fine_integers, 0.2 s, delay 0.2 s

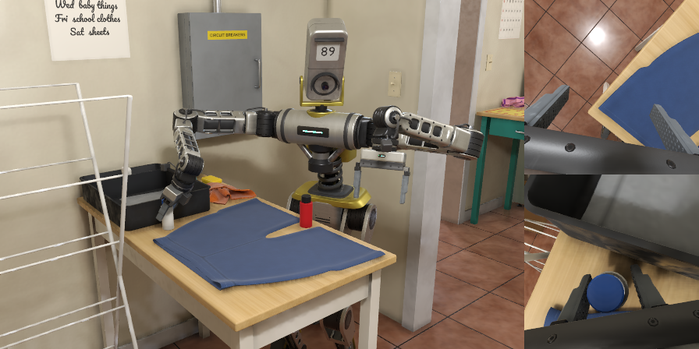R 480 -364 51, 8 -53 -85, -99 -15 0, 51. L 425 330 203, 26 2 -97, 8 -100 0, 110. Base. Camera 1662 676 631, -84 -47 -28, -49 87 -1
47966,-36387,5064,20575,-17752,5968,5088,42487,33012,20261,-31008,-1319,-4119,11000,0,0,0

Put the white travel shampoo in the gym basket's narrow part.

47989,-36366,5069,20581,-17761,5963,4289,42489,33013,20249,-31007,-1318,-4117,11000,14,7,3
